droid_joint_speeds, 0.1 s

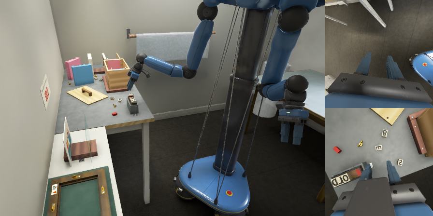R joints 60 5 102 4 -84 -19, 329 -620 120, 26 -31 -91, -67 -74 6, 44. L joints 30 -13 137 0 -94 115, 381 392 210, 43 25 -87, -46 -77 -45, 44. Torso joints 806. Base. Camera 1226 433 717, -67 -56 -49, -65 76 2

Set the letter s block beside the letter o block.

[0.35, 0.15, -0.25, 0.47, -0.09, -1.06, 0.53, 0.00, 0.00, 0.00, 0.00, 0.00, 0.00, 0.53, 0.000, 0.000, 0.000, 0.00]
